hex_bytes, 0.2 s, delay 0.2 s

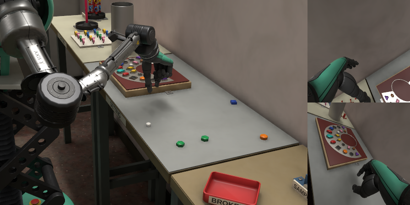R 13 496 1183, 2 100 2, 48 -3 88, 16, tips 15 25 125, 15 69 126, 7 44 74, -10 40 66, -22 39 59. L 19 192 1538, 0 100 0, -92 0 -39, 96, tips 15 12 123, 21 -106 124, 4 -106 125, -13 -107 122, -28 -104 102. Base. Camera 563, 1 42 91, 100 -3 0

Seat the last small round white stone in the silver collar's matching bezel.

70F61C86C7E880487FD40800800800800800800800800800800800800800800800800800800800800800000800800800800800800800800800800800800800800800800800800
